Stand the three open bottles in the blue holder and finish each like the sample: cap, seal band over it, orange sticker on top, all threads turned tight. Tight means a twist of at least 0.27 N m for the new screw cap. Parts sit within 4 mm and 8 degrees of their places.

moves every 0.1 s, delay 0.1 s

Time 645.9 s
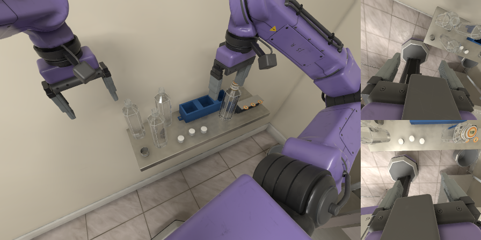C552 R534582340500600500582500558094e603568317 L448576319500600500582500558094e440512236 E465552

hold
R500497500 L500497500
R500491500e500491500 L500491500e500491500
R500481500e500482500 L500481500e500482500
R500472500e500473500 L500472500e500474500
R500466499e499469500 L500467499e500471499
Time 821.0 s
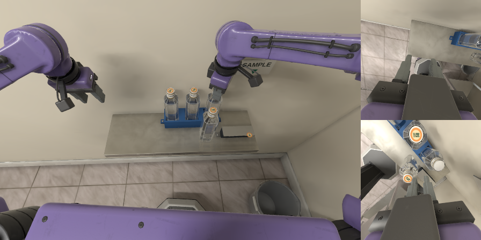C559 R537613340507599514553485583016e601540286 L433604332499598521600500504044e372567264 E503559

R543524480518528487500
R547528479518526484500e498485491
R550532477519523481500e491487498
R551536476519516478500e485491505
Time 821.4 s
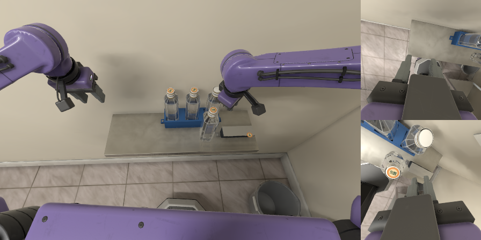C559 R548619335523594526570465563016e603536283 L433604332499598521600500504044e372566265 E503559

R552539476519508476500e479496512
R549541479519498476500e477503518
R545542481519489476500e475512524
R537541485518481479500e476520527
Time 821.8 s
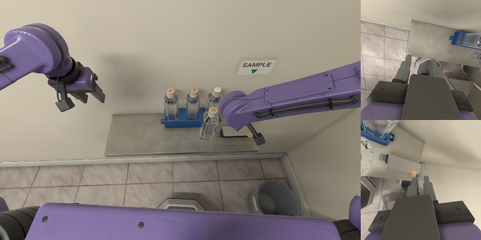C559 R566633328550576542563435543016e596535287 L433604332499598521600500504044e372566265 E503559

R530540487517475481500e477529529
R522537491516471484500e478536529
R516536493515469486500e481542528
R511534495515468488500e485549525
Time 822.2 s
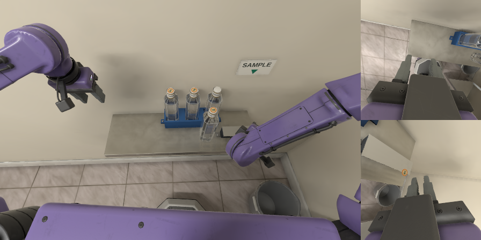C559 R575644324552557564540418541016e591541293 L433604332499598521600500504044e372567265 E503559

R507534496515468490500
R503533497515467492500
R500532497515468494500
R498528498513471495500
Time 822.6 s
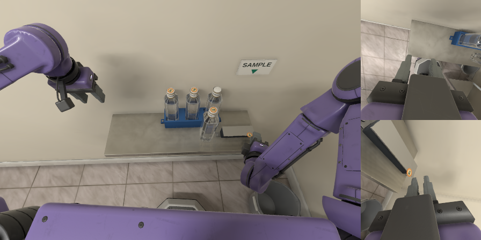C559 R578654323532540586516408537016e587556301 L433604332499598521600500504044e372567264 E503559

R497523498511476497500e496544505
R497515498507484498500e494528503
R498508499504491499500
R499503499
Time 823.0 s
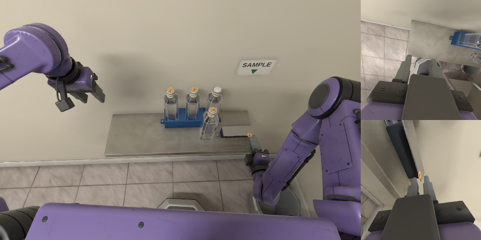C559 R577662323508527596503404527016e586571303 L433604332499598521600500504044e372567264 E503559

hold
hold
hold
R501502507502500500500
R502503513505500499500
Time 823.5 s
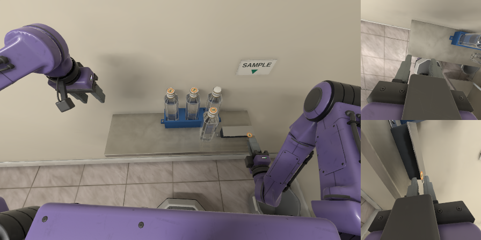C559 R577663323505526597502403526016e585573303 L433604332499598521600500504044e372567264 E503559

R502504517
R502503516
R501501512
R500500507
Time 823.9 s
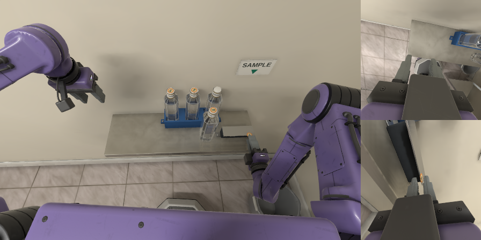C559 R578664327505521598501402521016e585574303 L433604332499598521600500504044e372567264 E503559

hold
hold
hold
R500500501500500500495
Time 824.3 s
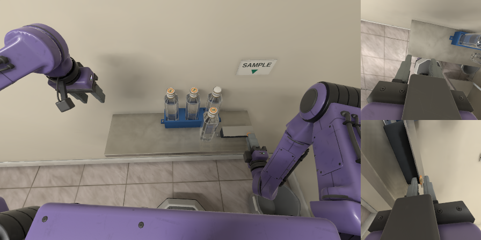C559 R578664328505521598501402521016e584574303 L433604332499598521600500504044e372567264 E503559

hold
R500500500500500500497
hold
R500500500500500500497
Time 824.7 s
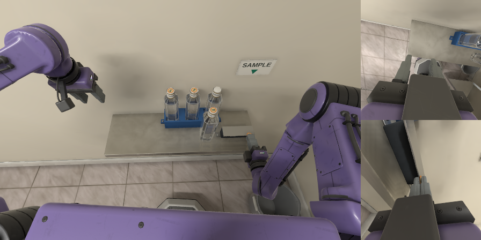C559 R578664329505521598501402521005e584574303 L433604332499598521600500504044e372567264 E503559

hold
hold
hold
R501498500
R501494500500501501500
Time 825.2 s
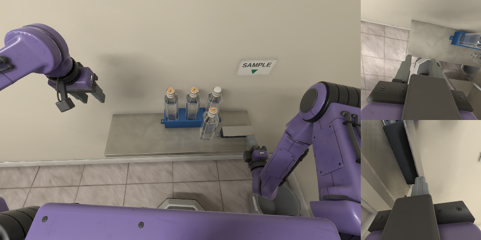C559 R578664329505521598501402521000e584574303 L433604332499598521600500504044e372567265 E503559

R501485500498504501500
R501477500497508501500
R500471501494514501500
R499469503492519502500
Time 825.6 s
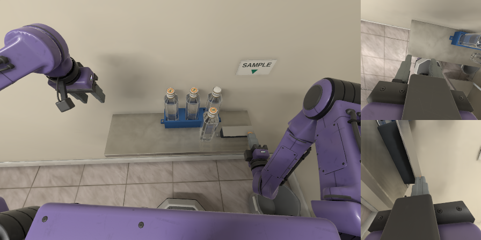C559 R578660329508522597502403522000e584570303 L432604332499598521600500504044e372567264 E503559

R496468505491522503500
R493468506490523504500
R489467507488522505500
R485464510487521506500
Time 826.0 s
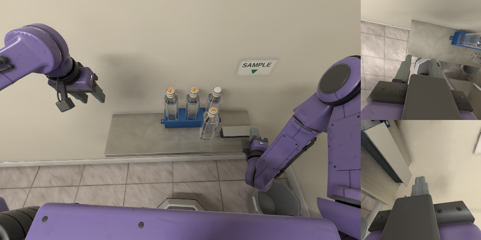C559 R577650330530533590512405531000e582551301 L433604332499598521600500504044e372567265 E503559

R478460514485518507500
R471457518484513509500
R464455521482505509500e515446460
R459456524482496510500e523456459
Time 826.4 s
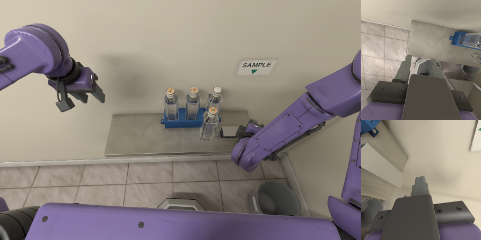C559 R571638335543548576525413541000e583533292 L433604332499598521600500504044e372567264 E503559

R458459524482488508500e527467461
R459463524484483507500
R460465524487483505500
R460466526490486504500
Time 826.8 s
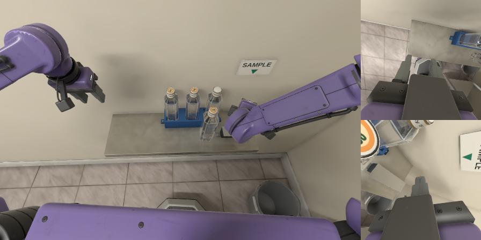C559 R560626341533564570528423558000e589525283 L433604332499598521600500504044e372567265 E503559

R457465529494490502500
R454466532
R456476532e472498511
R462489528e472504517
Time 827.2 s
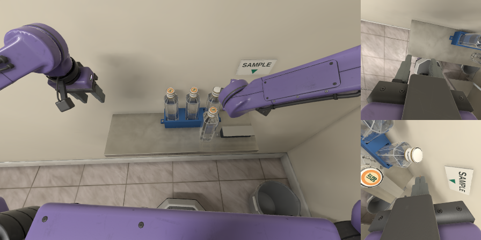C559 R547616349522571567522429567000e587520279 L433604332499598521600500504044e372567265 E503559

R475501519499500501500
R487506511499500501500
R496507505
hold
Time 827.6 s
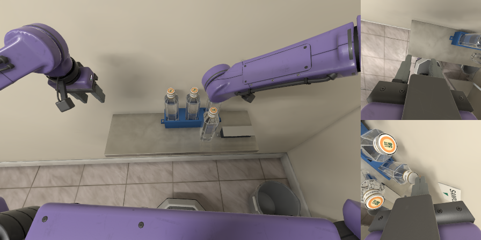C559 R537614357522571566522430568000e580522284 L433604332499598521600500504044e372567264 E503559

hold
hold
hold
R501500499499500500513
